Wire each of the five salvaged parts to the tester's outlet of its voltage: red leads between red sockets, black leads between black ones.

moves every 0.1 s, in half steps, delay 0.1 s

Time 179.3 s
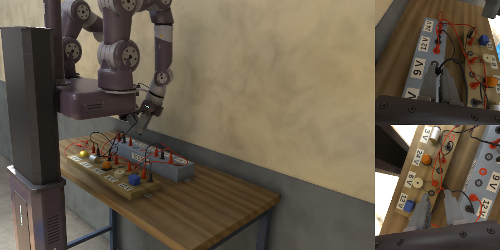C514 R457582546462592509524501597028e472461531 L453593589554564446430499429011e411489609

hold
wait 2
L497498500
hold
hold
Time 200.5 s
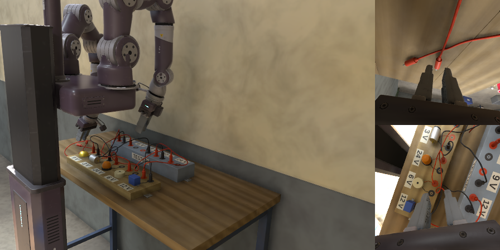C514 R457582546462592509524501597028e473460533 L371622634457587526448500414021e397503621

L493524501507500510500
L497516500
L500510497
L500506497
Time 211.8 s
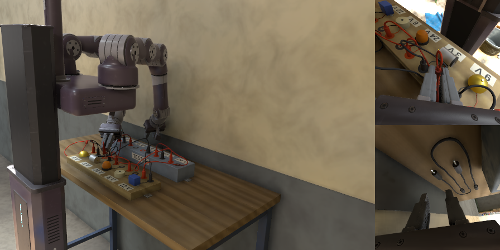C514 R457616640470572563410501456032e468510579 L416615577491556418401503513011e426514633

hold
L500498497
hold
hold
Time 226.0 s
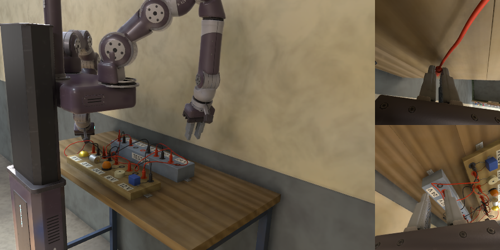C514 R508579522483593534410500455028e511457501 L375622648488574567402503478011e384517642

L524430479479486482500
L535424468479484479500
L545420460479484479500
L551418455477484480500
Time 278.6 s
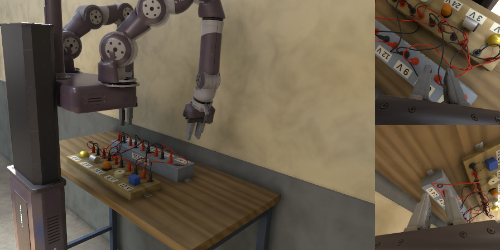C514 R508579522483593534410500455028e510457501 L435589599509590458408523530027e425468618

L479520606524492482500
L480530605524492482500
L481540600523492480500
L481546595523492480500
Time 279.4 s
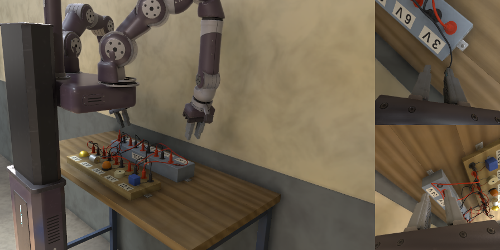C514 R508579522483593534410500455028e510457501 L428606641540592493413540530027e399487631

L493536530520492486500
L496526518513496490500e486536497
L497514508507498496500e493520501
Le497506500
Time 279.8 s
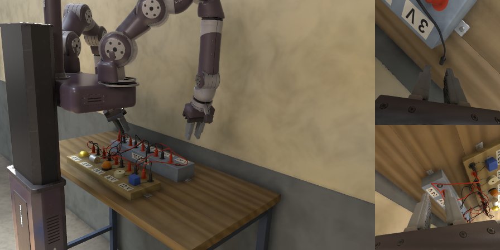C514 R508579522483593534410500455028e510457501 L427612646548588504416544531027e395494630

hold
hold
hold
hold
hold
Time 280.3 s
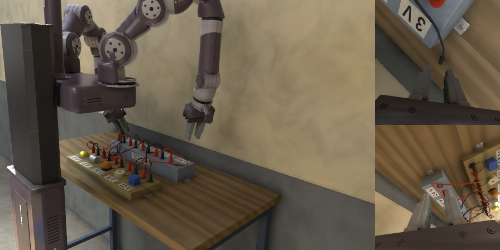C514 R508579522483593534410500455028e510457501 L427613647548588506416544531027e395495630

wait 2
L507516499500498500494
L513534499499494501500
L514540500
L513538501499496501500
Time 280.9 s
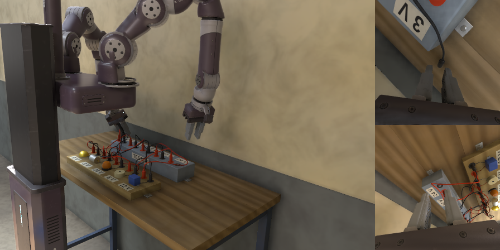C514 R508579522483593534410500456028e510457501 L429618647547588506415544529021e396498630

L511532500
L507524499
L504516499
L503512500
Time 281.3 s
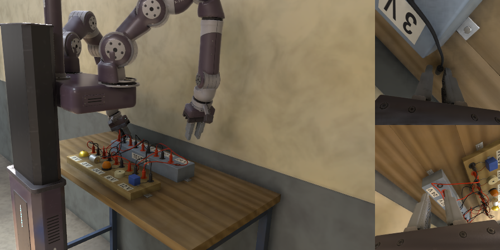C514 R508579522483593534410500455028e510457501 L431625647547588506414543528021e399506630

hold
hold
hold
L499498499500500500479
hold
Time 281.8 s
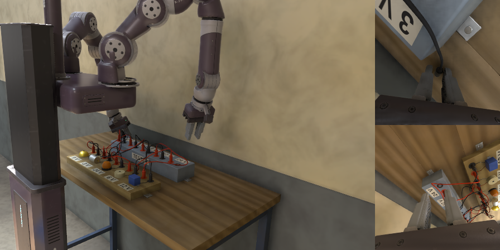C514 R508579522483593534410500455028e510457501 L432626647547588506414543528021e399507630

hold
hold
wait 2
L500482497
L501460496
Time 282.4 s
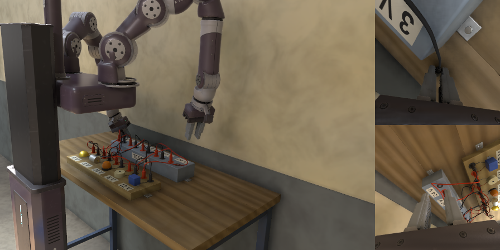C514 R508579522483593534410500455028e510457501 L432626647547588506414543527011e399506629

L506434492
L510414487
L514404483
L516408482
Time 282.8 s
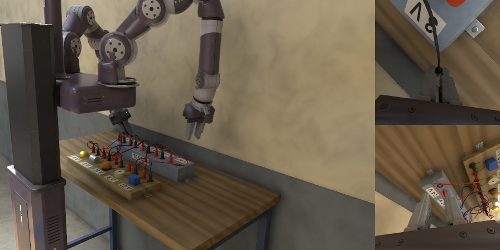C514 R508579522483593534410500455028e510457501 L433613646546588507414543527011e400494627

L514430486
L508456492
L504480496e504480504
L499492499499500499500
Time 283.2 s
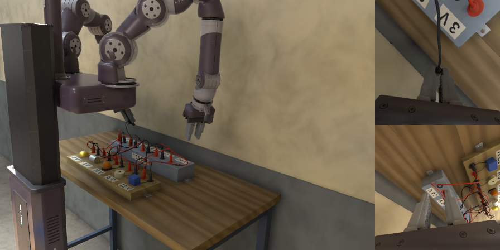C514 R508579521483593534410500456028e510457501 L436598643546588507414543527011e401480622

L497498500
hold
L497496497
L496484493
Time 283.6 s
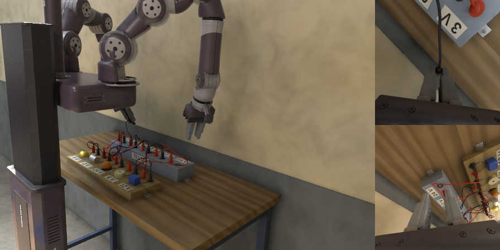C514 R508579522483593534410500455028e510457501 L436597643547588506414544527011e402479623

L496468490
L493444484
L487424479
L486416475
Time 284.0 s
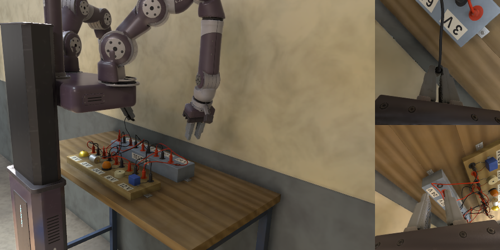C514 R508579522483593534410500455028e510457501 L435588640547588507414543527011e400468618

L489420475
L490440482
L494462489
L497482494
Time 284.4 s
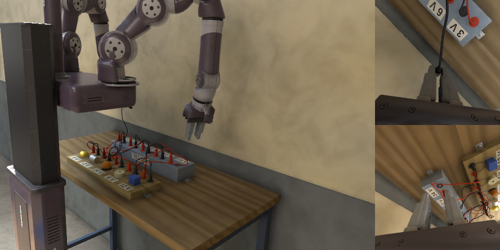C514 R508579521483593534410500456028e510457501 L433574636547588507414543527011e397458613

hold
hold
hold
L497498500 B500499500
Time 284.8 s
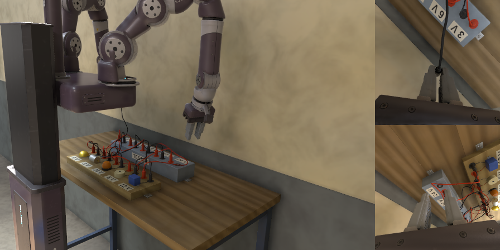C514 R508579522483593534410500455028e510457501 L433572635547588506414544527011e397456612

B500492500
B500478500
B500463499
B500452499
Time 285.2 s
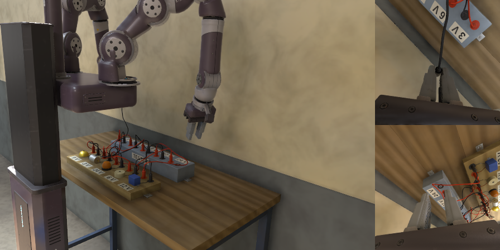C514 R510578520484593533410500455028e513457498 L434573634547588505414544527011e400456609

B500446499
B500446499
B500452499
B500462499
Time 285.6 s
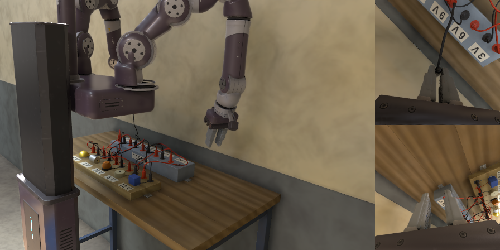C514 R527579502483592534410500456028e529457482 L452572616547588506414543528011e416456593

B500477500
B500491500
hold
hold
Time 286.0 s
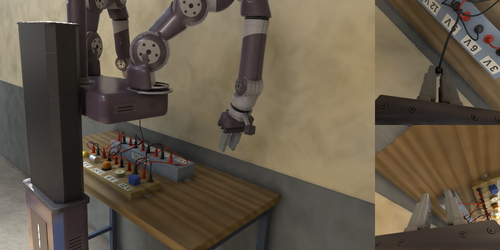C514 R535579494483592534410500456028e536456475 L460572609547588506414543528011e423456586

hold
hold
hold
hold
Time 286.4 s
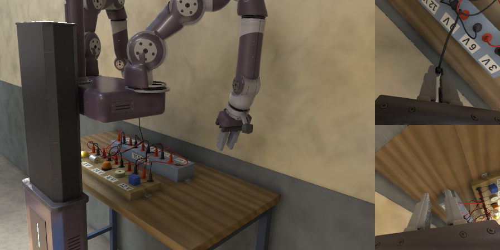C514 R534579495484593534410500456028e536457474 L459572609547588506414544527011e423456585

hold
hold
R507498490494500497500 L496496493499498501500
R520500477489500494500 L496494482496492504500
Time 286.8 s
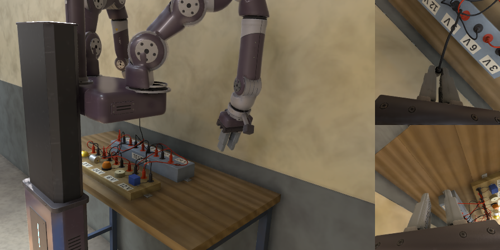C514 R534579495483593534410500456028e536457474 L459572609547588506414544528011e424456585

R534500463483500492500 L494494475494486509500
R541502456479500490500 L491494475492478511500
R535502462482500493500 L490494476492472514500
R523500474487500493500 L487496479493468516500
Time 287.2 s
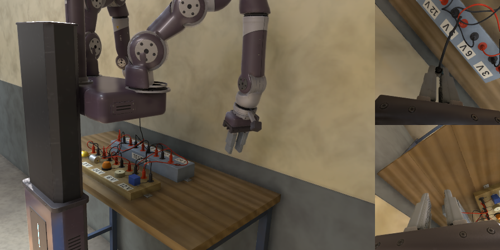C514 R542580487489597521410500456028e536455474 L458571604540592507409539514011e426452580

R510498487493500496500 L487496482493466516500
L484496482494466514500
L486494483496466513500
L487494484497464514500
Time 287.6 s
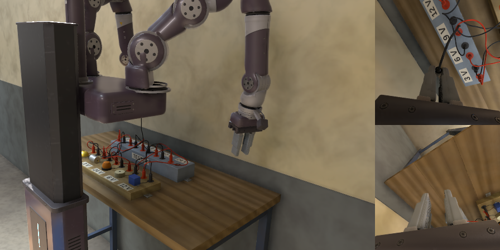C514 R545580485491598517410500456028e536455474 L456570601528595511405529491011e428450576

L487494484499464513500
L487494484500464511500
L486494483501464513500
L486494483503464514500
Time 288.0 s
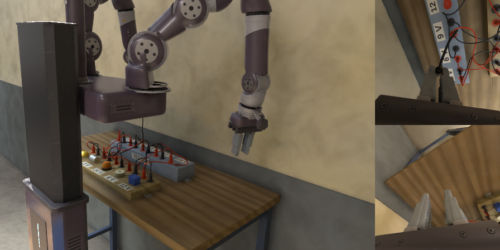C514 R545580485491598517410500456028e536455474 L454569597514598516410519462011e430448569

L487492482504464513500
L487492482507464510500
L487492482509464508500e503502472
L489490480509466508500e513500479
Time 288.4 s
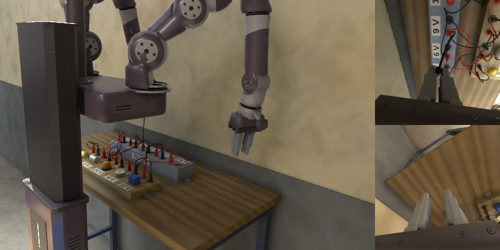C514 R545580485491598517410500456028e536455474 L451568593500597523422514439011e430448562

L490492482510466510500e518500482
L491492480511464508500e524500484
L491492480514466508500e530498487
L493492479516466507500e527504482
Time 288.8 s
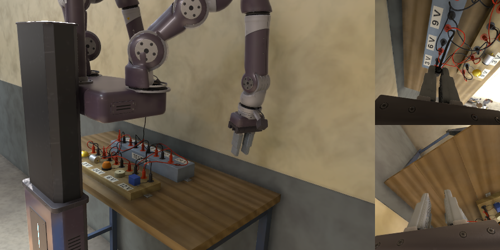C514 R545580485491598517410500456028e537455474 L450566589487595529439515422011e435447558

L496492479517466506500e525506480
Re499500501 L496492476518466504500e531504480
L497494475521468501500e530510476
L497494475524470501500
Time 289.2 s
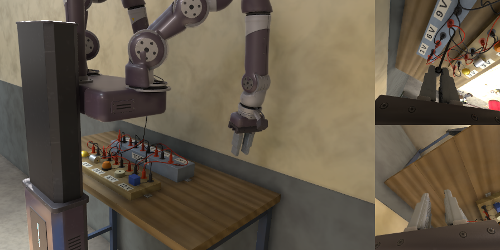C514 R545580485491598517410500456028e536455474 L449564583474589537460525412011e441449553

L503494472524470499500
L508498466524472496500
L515504459524476490500
L521506456523478486500
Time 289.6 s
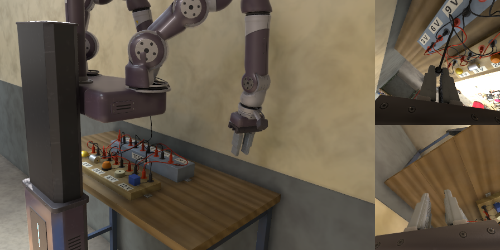C514 R545580485491598517410500456028e536455474 L451564577467582547480542412011e446453545

L513506470514486489500
L503502489
hold
hold
